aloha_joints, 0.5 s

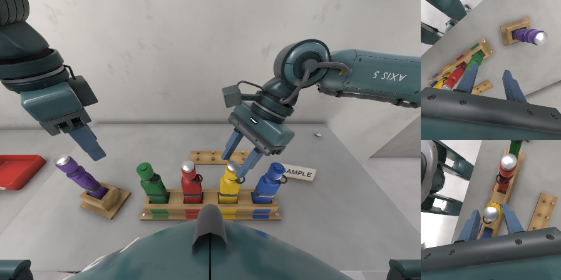R joints 101 43 -88 123 -60 73 139, 307 -52 230, -22 40 -89, 87 50 0, 44. L joints 102 59 -68 129 116 -110 -152, 306 221 291, -1 0 -100, 73 68 -1, 48. Torso joints 348. Base. Head 0 45. Camera 111 0 498, 71 0 -71, 0 -100 0
[1.774, 1.034, -1.182, 2.244, 2.033, -1.926, -2.651, 0.44, 1.768, 0.750, -1.529, 2.147, -1.052, 1.274, 2.419, 0.40, 0.348, 0.000, 0.000, 0.000, -0.001, 0.786]

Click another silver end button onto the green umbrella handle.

[1.774, 1.034, -1.183, 2.243, 2.032, -1.926, -2.651, 0.44, 1.796, 0.726, -1.519, 2.064, -1.019, 1.334, 2.418, 0.40, 0.348, 0.000, 0.000, 0.000, -0.002, 0.786]
